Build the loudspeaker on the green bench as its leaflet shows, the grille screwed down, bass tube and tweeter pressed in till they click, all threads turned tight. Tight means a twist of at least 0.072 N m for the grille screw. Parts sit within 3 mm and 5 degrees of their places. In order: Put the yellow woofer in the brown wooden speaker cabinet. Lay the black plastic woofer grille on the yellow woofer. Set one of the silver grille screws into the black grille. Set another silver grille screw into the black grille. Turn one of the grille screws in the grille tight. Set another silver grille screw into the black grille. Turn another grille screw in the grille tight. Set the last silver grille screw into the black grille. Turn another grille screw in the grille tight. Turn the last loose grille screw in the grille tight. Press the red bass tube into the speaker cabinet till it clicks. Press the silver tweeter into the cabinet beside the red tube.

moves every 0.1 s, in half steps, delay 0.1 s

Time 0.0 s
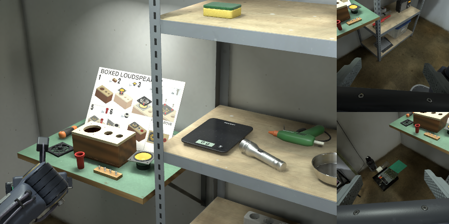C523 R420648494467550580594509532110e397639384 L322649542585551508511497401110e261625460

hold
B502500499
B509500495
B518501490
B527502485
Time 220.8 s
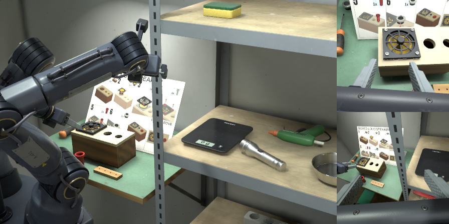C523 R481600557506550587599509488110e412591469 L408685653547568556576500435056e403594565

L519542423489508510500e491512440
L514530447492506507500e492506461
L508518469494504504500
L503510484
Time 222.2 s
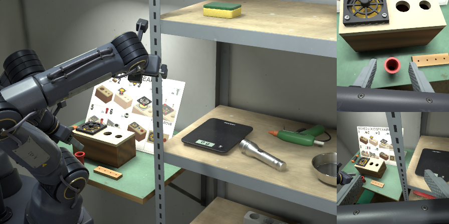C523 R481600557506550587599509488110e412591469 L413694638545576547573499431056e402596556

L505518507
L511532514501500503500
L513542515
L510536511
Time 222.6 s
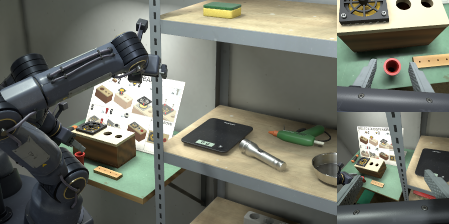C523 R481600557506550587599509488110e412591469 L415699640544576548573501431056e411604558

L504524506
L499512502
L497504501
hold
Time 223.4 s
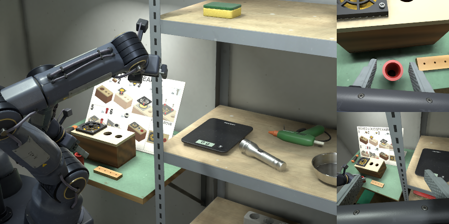C523 R481600557506550587599509488110e412591469 L416704641544576548573501431048e414608560

hold
hold
hold
hold
L496490498
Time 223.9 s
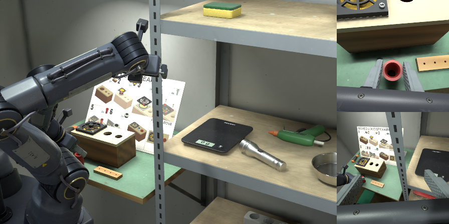C523 R481600557506550587599509488110e412591469 L416704641544576548573501431035e414608560

L496478498
L504458502
L515440505500502500500
L525426508500504500500e407414500
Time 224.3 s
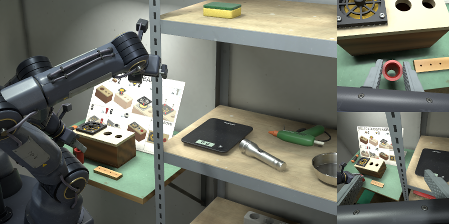C523 R481600557506550587599509488110e412591469 L417695641545576547572501431035e405597559

L532416511498504499500e388410511
L537418515500504500500e382418528
L542418520500504500500e402442524
L549430523500504500500e458480504
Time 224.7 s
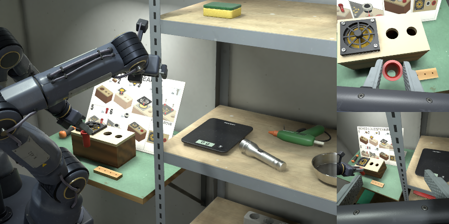C523 R481600557506550587599509488110e412591469 L426677644546576545570500428035e381580563

L555450524502504501500e514510489
L571474527502504501500e548522501
L580498532500504500500e564526519
L575518529499506497500e562528532
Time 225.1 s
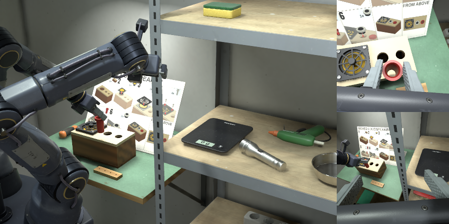C523 R481600557506550587599509488110e412591469 L441671651547576544568501427035e390584563

L558528523e549524532
L539526516e534516527
L524518509500502500500
L510508503
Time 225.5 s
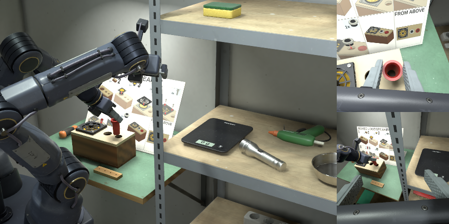C523 R481600557506550587599509488110e412591469 L451677655549576543566500425035e398588569

hold
hold
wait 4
L496498500
hold
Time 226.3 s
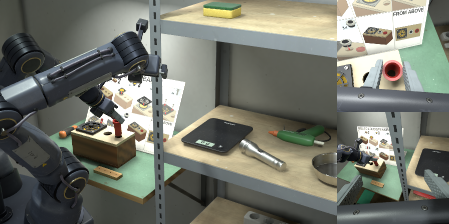C523 R481600557506550587599509488110e412591469 L451677654549576543566500425035e398588569

hold
hold
L499506502
L500514504
L500516504
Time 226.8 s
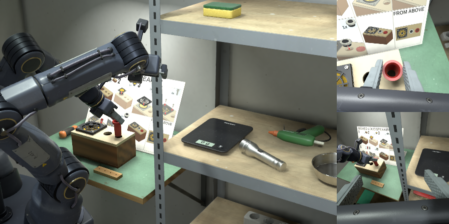C523 R481600557506550587599509488110e412591469 L451678655549576543566500425035e399589570

L497518501
L496524498
L498532499
L497538501
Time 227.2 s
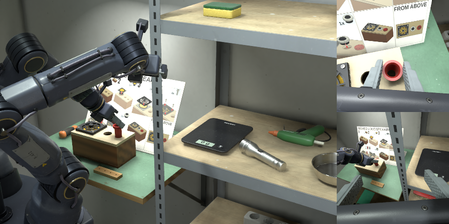C523 R481600557506550587599509488110e412591469 L451684655549576543566500425035e401590573

L497538501
L497532501
L498526499502500501500
L498520499
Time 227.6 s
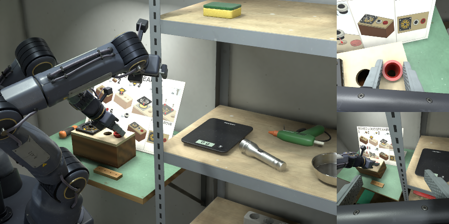C523 R481600557506550587599509488110e412591469 L451691655548576543566501425035e406594574

L497514501
L497518501
L497520501
L497520501
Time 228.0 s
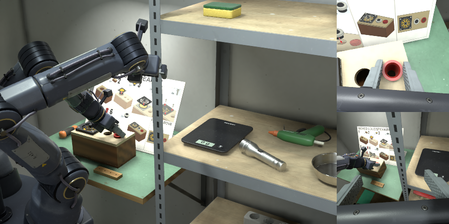C523 R481600557506550587599509488110e412590469 L451691655549575544566501425035e407595573

hold
L497514501
L497510501
L497504501
